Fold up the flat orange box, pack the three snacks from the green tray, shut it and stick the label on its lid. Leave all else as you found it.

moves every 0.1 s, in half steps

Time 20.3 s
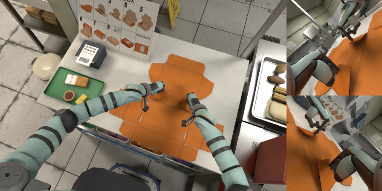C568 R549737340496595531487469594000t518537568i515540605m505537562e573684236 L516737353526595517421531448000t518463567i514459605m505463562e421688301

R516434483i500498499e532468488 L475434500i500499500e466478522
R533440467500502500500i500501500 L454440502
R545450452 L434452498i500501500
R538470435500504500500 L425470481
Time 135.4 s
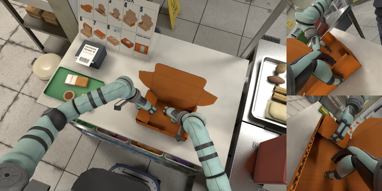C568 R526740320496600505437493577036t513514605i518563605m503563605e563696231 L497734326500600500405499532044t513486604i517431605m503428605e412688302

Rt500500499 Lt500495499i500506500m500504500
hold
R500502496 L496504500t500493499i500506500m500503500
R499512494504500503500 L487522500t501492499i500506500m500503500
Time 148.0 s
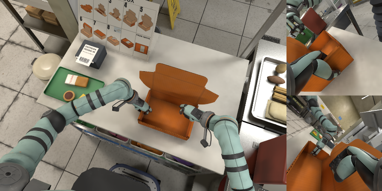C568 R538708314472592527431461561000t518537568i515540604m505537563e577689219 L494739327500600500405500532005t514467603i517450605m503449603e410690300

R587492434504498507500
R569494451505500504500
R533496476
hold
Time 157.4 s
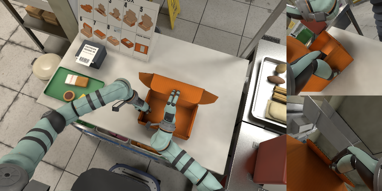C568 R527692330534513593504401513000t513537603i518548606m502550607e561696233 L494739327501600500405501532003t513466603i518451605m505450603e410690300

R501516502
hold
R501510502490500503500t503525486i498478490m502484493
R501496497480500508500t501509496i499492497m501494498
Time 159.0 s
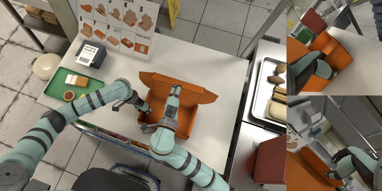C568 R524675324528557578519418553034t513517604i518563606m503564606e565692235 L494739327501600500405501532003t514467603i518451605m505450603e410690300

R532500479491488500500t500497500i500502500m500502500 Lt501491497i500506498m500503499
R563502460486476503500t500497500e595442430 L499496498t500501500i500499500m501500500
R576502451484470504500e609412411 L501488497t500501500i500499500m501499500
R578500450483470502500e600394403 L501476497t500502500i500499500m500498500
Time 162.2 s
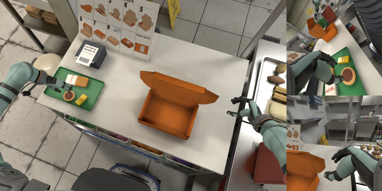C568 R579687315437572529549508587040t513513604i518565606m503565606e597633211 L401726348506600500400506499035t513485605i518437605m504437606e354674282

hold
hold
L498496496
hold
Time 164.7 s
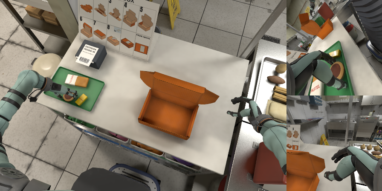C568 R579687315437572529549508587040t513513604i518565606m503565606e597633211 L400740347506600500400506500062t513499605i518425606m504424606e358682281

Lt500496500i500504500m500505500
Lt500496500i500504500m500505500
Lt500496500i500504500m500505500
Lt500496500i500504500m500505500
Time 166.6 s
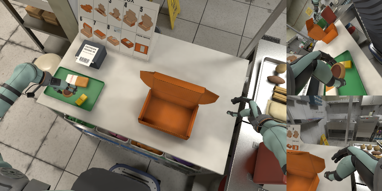C568 R579687315437572529549508587040t513513604i518565606m503565606e597633211 L408722346505600500400505500050t513494604i518433605m504431605e354674282

L580446485500490500500
L591466489499482498500
L597480488499474498500
L602486488501470497500
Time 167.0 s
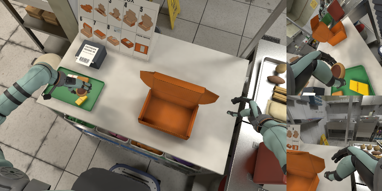C568 R579687315437572529549508587040t513513604i518565606m503565606e597633211 L428716343504600501401504484050t513494604i518433605m504431605e355673286

L604488487501470497500e536526522
L604490487502470499500e547530525
L604490487502470499500e554528530
L604490487501470497500e562530533
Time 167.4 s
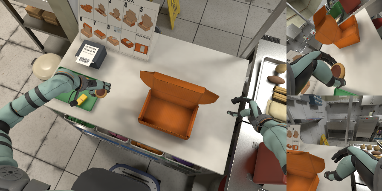C568 R579687315437572529549508587040t513513604i518565606m503565606e597633211 L451714341504600502407505463050t513494604i518433605m503431605e365678291

L603490489501468497500e573534532
L603490489502468499500e584534531
L603490485500470500500e593532526
L601494481500472500500
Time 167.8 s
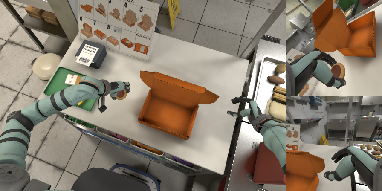C568 R579687315437572529549508587040t513513604i518565606m503565606e597633211 L473713338504600502419505442049t513494604i518433605m503431605e382685298

L600498475502474499500
L598504467502476499500
L597506461502478499500
L593508463503480501500
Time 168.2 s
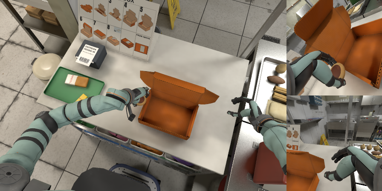C568 R579687315437572529549508587040t513513604i518565606m503565606e597633211 L495714332504600504430505429049t513494604i518433605m503431605e404691299

L580522467501484502500
L560540473500488500500
L533556485
L510566493
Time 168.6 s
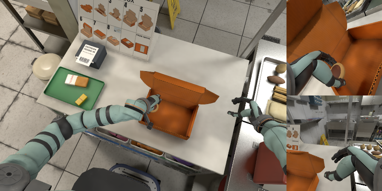C568 R580687315437572529549508587040t513513604i518565606m503565606e597633211 L507724327503600504436505424049t513494604i518433605m503431605e417694296

L499564498502500499500
L497558499
L498544496
L498530496
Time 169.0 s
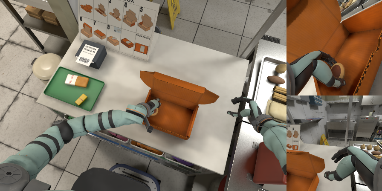C568 R579687315437572529549508587040t513513604i518565606m503565606e597633211 L507736327503600504436505424049t513494604i518433605m503431605e417697292

L497524499
L496520500
L497510499
L497502499
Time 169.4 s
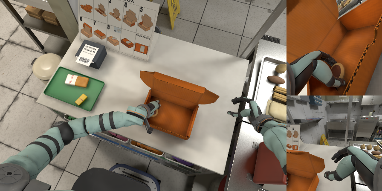C568 R579687315437572529549508587040t513513604i518565606m503565606e597633211 L507740327503600504436506424049t513494604i518433605m503431605e417698291

hold
hold
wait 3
L496496500
hold
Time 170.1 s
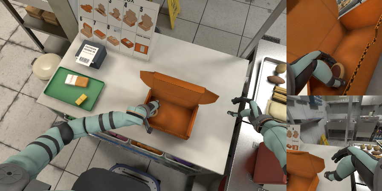C568 R579687315437572529549508587040t513513604i518565606m503565606e597633211 L507740327503600504436506424049t513494604i518433605m503431605e417698291

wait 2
Lt501493500i499504500m500503500
Lt501500500i500501500m500501500
Lt500501500i500499500m500499500
Lt499501500i500498500m500498500
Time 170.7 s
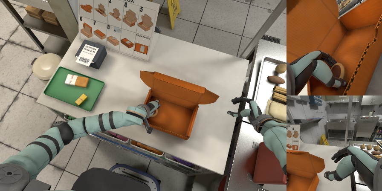C568 R579687315437572529549508587040t513513604i518565606m503565606e597633211 L507740327503600504436506424052t513496604i518432606m503430605e417698291

Lt499501500i500498500m500497500
Lt500502500i500497500m500497500
Lt500504500i500493500m500495500
L497496499t500502500
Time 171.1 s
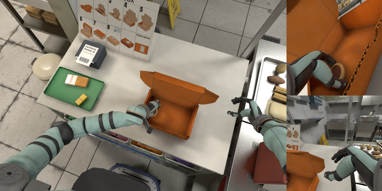C568 R579687315437572529549508587040t513513604i518565606m503565606e597633211 L507740327503600504436506424059t513498604i518428606m503426605e417698291

Lt500499500
hold
L497494499t500499500
L497488499
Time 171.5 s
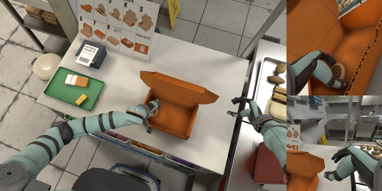C568 R579687315437572529549508587040t513513604i518565606m503565606e597633211 L506740327503600504436506424061t513498604i518424606m503424605e417698291

L499472498
L499454498e501488515
L497432499
L496414497
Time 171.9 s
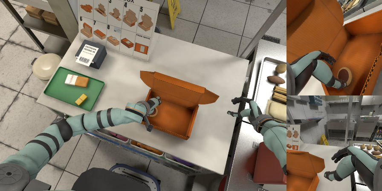C568 R579687315437572529549508587040t513513604i518565606m503565606e597633211 L507728327504600505436506424062t513498604i518424606m503424605e417696294

L486414503500494500500
L465434511500484500500
L446456517500476500500
L432472522498468501500
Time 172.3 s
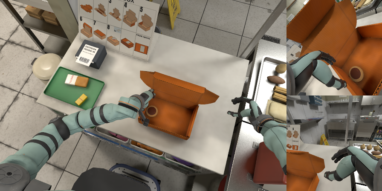C568 R580687315437572529549508587040t513513604i518565606m503565606e597633211 L500716330504600505444506417062t513498604i518424606m503424605e415696295

L425478525498464501500e475510491
L424480526501464502500e473508492
L424480526501464502500
L424480524501464502500
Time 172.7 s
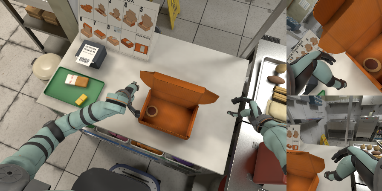C568 R579687315437572529549508587040t513513604i518565606m503565606e597633211 L482711336502600505471506405062t513498604i518424606m503424605e409698292

L422490527501472502500
L417504532501484502500
L412512535e428490499
R496496500 L410514536e421484500
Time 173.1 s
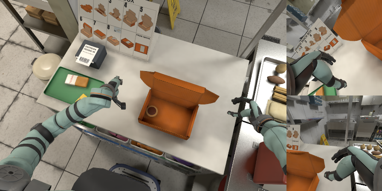C568 R579687315437572529549508587040t513513604i518565606m503565606e597633211 L464712343501600506481506402062t513498604i518424606m503424605e398698290

L412516535e423482495
L415514535
L415514535
L414516534
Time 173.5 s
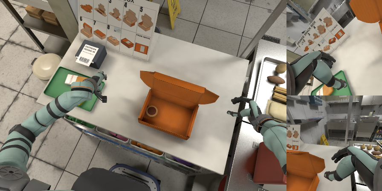C568 R579687315437572529549508587040t513513604i518565606m503565606e597633211 L446716351501600506480506402062t513498604i518424606m503424605e381694288

L414516534
L415514535
L415514535
L415514535
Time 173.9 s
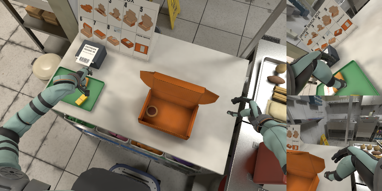C568 R579687315437572529549508587040t513513604i518565606m503565606e597633211 L427720359501600506480506402062t513498604i518424606m503424605e369689285

L414514534
L414514534
L415514535
L415516535
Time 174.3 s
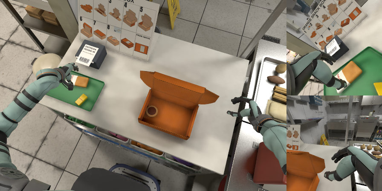C568 R579687315437572529549508587040t513513604i518565606m503565606e597633211 L408724368501600505480506402062t513498604i518424606m503424605e361684282

L434510525
L469502509
L494498501
hold
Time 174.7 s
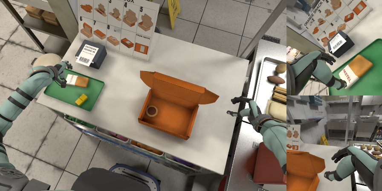C568 R579687315437572529549508587040t513513604i518565606m503565606e597633211 L402725370501600506481506402062t513498604i518424606m503424605e359682281

hold
hold
hold
L501498497
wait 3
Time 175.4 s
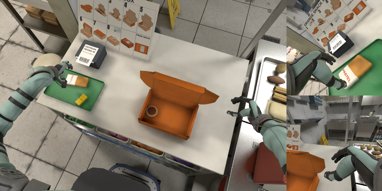C568 R579687315437572529549508587040t513513604i518565606m503565606e597633211 L402725370501600506481506402062t513498604i518424606m503424605e359682281

L503516492502500512500t500502500i500498500m500498500
L503532489504502525500
L504532491506502524500
L505528493506502520500
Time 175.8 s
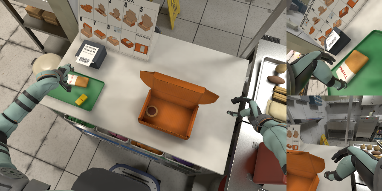C568 R579687315437572529549508587040t513513604i518565606m503565606e597633211 L402731369487599508479506402065t513499604i518422606m503422605e361685281

L502522495
L501516497500500504500
L499512498
L499512498
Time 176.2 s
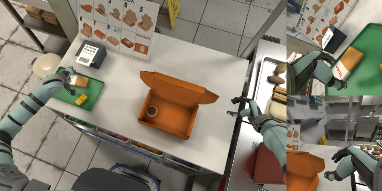C568 R579687315437572529549508587040t513513604i518565606m503565606e597633211 L403735369482598509478505403065t513500604i518422606m503422605e363687281

L499512498
L499512498
L499512498
L499512498
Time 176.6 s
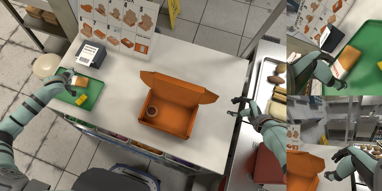C568 R579687315437572529549508587040t513513604i518565606m503565606e597633211 L403739369482598509478505403065t513500604i518422605m503422605e364688281

L499506498
hold
hold
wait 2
Lt500494500i500504500m500505500
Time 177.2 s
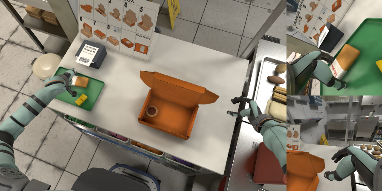C568 R579687315437572529549508587040t513513604i518565606m503565606e597633211 L403740369482598509478505403065t513499604i518422605m503422605e364689280

hold
Lt500494500i500504500m500505500
Lt500494500i500504500m500505500
Lt500495500i500504500m500505500
Lt500500501i499500500m500500499
Lt500495500i500502500m500501499
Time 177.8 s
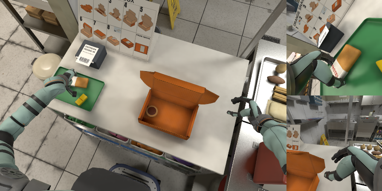C568 R579687315437572529549508587040t513513604i518565606m503565606e597633211 L403740369482598509478505403054t513494605i518427605m503428605e364689280

Lt500489499i500505500m500503499
Lt501484499i500509500m500505500
Lt501486499
Lt501486499i500510500m500507500
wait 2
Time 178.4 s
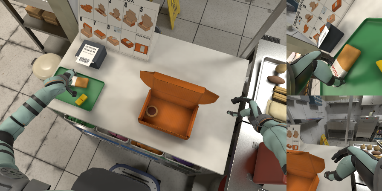C568 R579687315437572529549508587040t513513604i518565606m503565606e597633211 L403740369482598509478505403050t513491605i518428606m503428605e364689280

L499472498
L501448497
L514438493
L529434487
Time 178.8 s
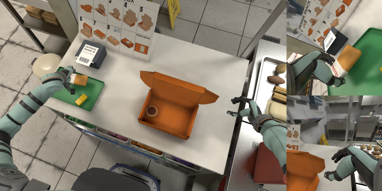C568 R579687315437572529549508587040t513513604i518565606m503565606e597633211 L405730368482598510478506403050t513491605i518428606m503429606e363686281

L550432483
L567434476500502500500
L572446474500510500500
L571464472500520500500
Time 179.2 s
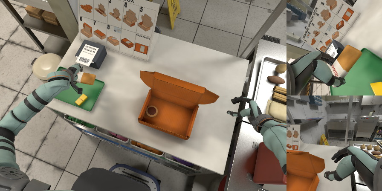C568 R579687315437572529549508587040t513513604i518565606m503565606e597633211 L419718363482598511473506404050t513491605i518428606m503429606e366686285

L568480471499530498500
L563490469499534498500
L563492469500536500500
L564492471500538500500
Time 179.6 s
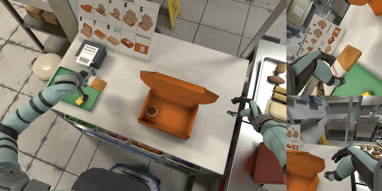C568 R579687315437572529549508587040t513513604i518565606m503565606e597633211 L434716357485598515449506414050t513491605i518428606m503429606e369687287

L564492471499538498500
L564492471499536498500
L564494471499536498500
L564492471499538498500
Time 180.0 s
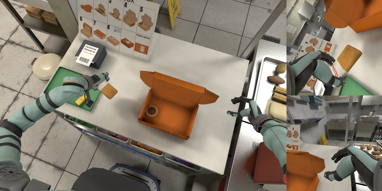C568 R579687315437572529549508587040t513513604i518565606m503565606e597633211 L448715351490598518427505431050t513491605i518428606m503429606e372686291

L561492470499538498500
L561492470500536500500
L564492471500536500500
L564494471499536498500
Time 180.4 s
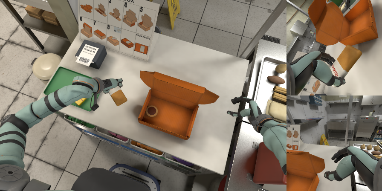C568 R579687315437572529549508587040t513513604i518565606m503565606e597633211 L463714345495598520411505454050t513491605i518428606m503429606e378686295

L562494472499536498500
L564492471499536498500
L569494473499534498500
L579496474500532500500
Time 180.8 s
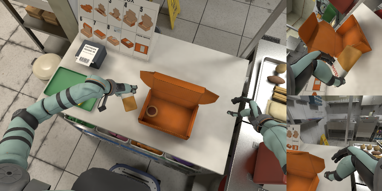C568 R579687315437572529549508587040t513513604i518565606m503565606e597633211 L479713339501598520402505479050t513491605i518428606m503429606e387685300

L589498476500528500500
L596500477499526498500
L601502477499524498500e591502514
L601502477500524500500e594500507
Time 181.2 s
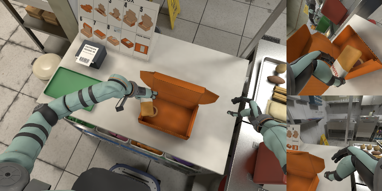C568 R579687315437572529549508587040t513513604i518565606m503565606e597633211 L501714334505598519400505499050t513491605i518428606m503429606e405685305

L599500478502524499500
L596502477501522497500
L588514479501520497500
L572528483500516500500
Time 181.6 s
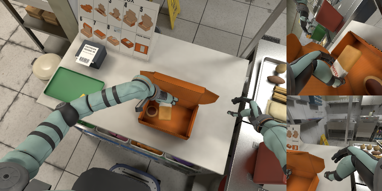C568 R580687315437572529549508587040t513513604i518565606m503565606e597633211 L522717330508598518401505516050t513491605i518428606m503429606e425682305

L543546487
L517562493
L501568497501500497500
L495562498
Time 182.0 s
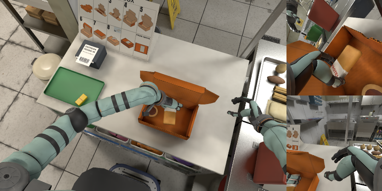C568 R579687315437572529549508587040t513513604i518565606m503565606e597633211 L526731329508598518402505518050t513491605i518428606m503429606e432685301

L495546498
L497530499
L497524499
L496522497t500486498i499508499m501505499
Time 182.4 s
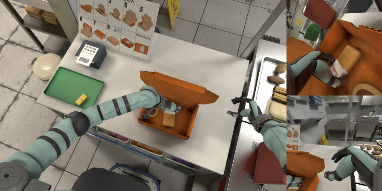C568 R579687315437572529549508587040t513513604i518565606m503565606e597633211 L526738329509598518402505518050t513491605i518428606m503429606e434687298

L496512497
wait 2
L497496499
hold
Lt500493500i500504500m500503500
Lt501500500i500500501m500501500
Lt500501500i500499500m500499500
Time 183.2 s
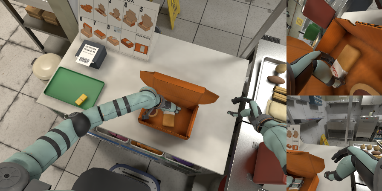C568 R579687315437572529549508587040t513513604i518565606m503565606e597633211 L526740329509598518402505518053t513493604i518427606m504428606e434688297

Lt500501500i500499500m500498500
Lt500501500i500498500m500497500
L497496499t500502500i500497500m500497500
Lt500506500i500495500m500496500
Lt500505500i500498500m500498500
